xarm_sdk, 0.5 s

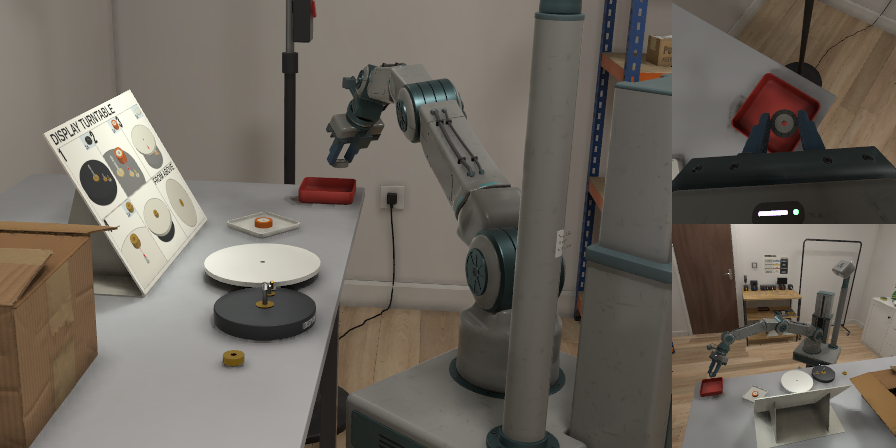R 799 -371 94, 58 -11 -81, -20 -98 0, 34. Base. Camera -662 1036 580, 69 -66 -30, -69 -73 2
arm.set_servo_cartesian([799.4, -370.6, 94.5, -179.8, -36.4, -11.5])
arm.set_gripper_position(263)
base.move(0.0, 0.0, 0.0)

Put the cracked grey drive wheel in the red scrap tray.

arm.set_servo_cartesian([804.4, -374.9, 80.6, -180.3, -37.1, -11.3])
arm.set_gripper_position(1)
